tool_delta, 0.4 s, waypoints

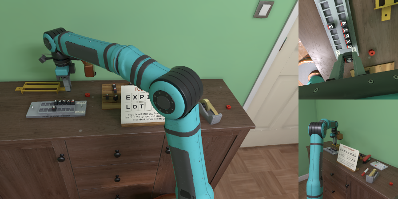R -317 617 782, 4 100 -2, -13 3 99, 21. Camera 745, 6 64 76, 100 -9 0

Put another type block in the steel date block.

R590501537501500499480
